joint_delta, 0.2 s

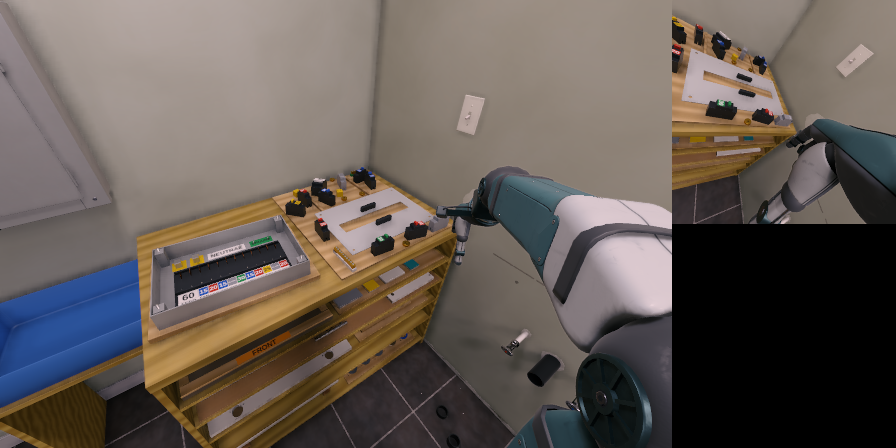R joints 17 -5 112 36 0, 517 -120 200, 0 0 -100, 96 -29 0, 71, tips 15 -12 123, 16 105 124, 6 43 74. Torso joints 473. Base. Head 0 36. Camera 30 172 620, 80 -1 -60, -1 -100 0

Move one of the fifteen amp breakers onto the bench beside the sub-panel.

R498502499499501501t500500500i500500500m500500500 B506500494
